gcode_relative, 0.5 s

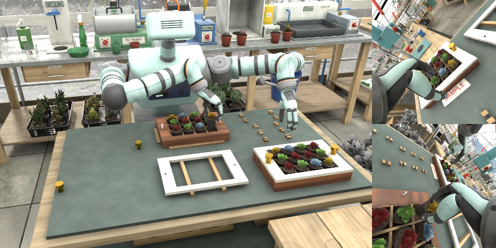R 422 121 100, 0 0 -100, 70 71 0, 32, tips 13 13 104, 18 57 105, 3 58 105. L 580 336 132, 0 0 -100, -100 0 0, 50, tips 13 -8 105, 18 -71 106, 4 -70 106. Base. Camera 1497 -203 699, -85 18 -49, 20 98 0

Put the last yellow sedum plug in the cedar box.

T1 G91 G1 X2.2 Y1.4 Z-14.2 A0.0 B0.0 C0.0 S16.6
T2 G91 G1 X0.0 Y0.0 Z0.0 A0.0 B0.0 C0.0 S49.5
